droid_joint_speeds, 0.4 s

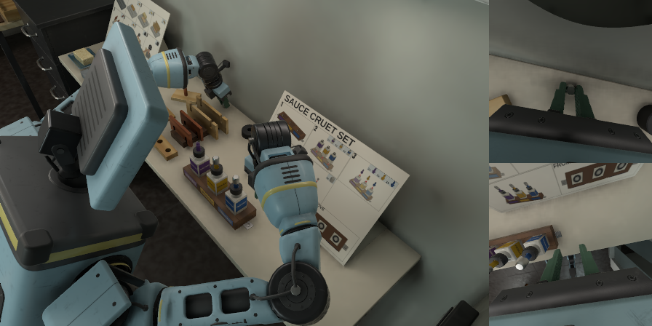R joints 140 43 -86 104 -71 103 -116, 475 -202 172, 0 1 -100, -1 -100 -1, 34. L joints 126 31 -102 51 92 -66 21, 745 326 20, 35 1 -94, 0 -100 -1, 18. Torso joints 361. Base. Camera 82 -590 897, 44 52 -73, 77 -63 1

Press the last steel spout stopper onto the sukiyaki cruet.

[0.00, 0.00, 0.00, 0.00, 0.00, 0.00, 0.00, 0.69, 0.05, 0.00, 0.02, 0.00, 0.00, -0.06, -0.01, 0.93, 0.000, 0.000, 0.000, 0.000]
